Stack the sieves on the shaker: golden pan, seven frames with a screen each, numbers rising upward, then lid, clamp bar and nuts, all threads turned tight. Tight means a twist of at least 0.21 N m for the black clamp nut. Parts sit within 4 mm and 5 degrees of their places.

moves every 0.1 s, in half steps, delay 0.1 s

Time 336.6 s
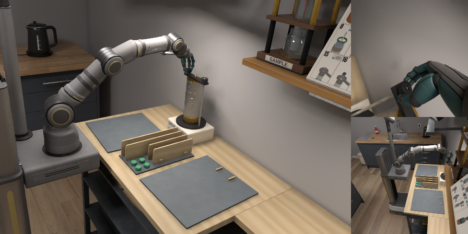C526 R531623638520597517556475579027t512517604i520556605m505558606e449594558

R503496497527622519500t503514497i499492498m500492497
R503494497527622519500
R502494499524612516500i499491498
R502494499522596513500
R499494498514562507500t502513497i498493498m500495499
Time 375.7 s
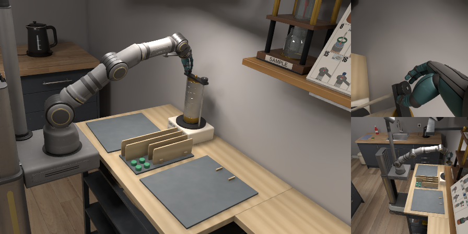C526 R531623638522596517525478594037t512514605i520564606m506564605e455600558

R500500497
hold
hold
hold
Rt500505500i500494500m500495500
R500498497500504500500
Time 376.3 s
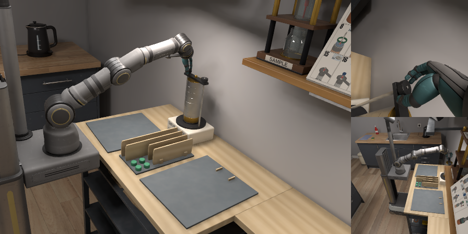C526 R531623637521596518517478596037t513514605i520564606m506564605e458606560

R500498497501506502500t500505500i500493499
R502498499503510503500t500499500i500493500m500495501
R500498500507528505500t500499500i500498500
R500498500511550509500m500495500
R499500498517580514500m500493499
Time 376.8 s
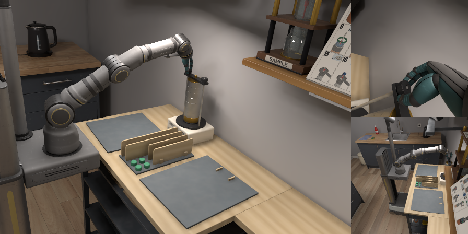C526 R531623638521596518527477593029t512515605i520557606m506557606e457603559

R500502497521602519500t501505499i499496499m500497499
R500500497525616521500t501511498i499493498m499495497
R500498494528622521500t502515497i499492498m499492496
R502494496528624521500t502515497i499491498m499491497
R502492496527622519500m500491497
